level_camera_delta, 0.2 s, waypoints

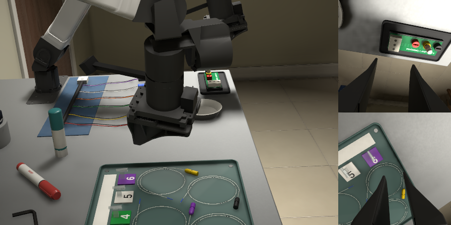R -66 359 705, -5 95 32, 30 -29 91, 26. L 87 354 1101, 19 98 2, 1 -2 100, 50. Camera 447, -2 42 91, 100 5 0

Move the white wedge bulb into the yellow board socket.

L501483500500500499499
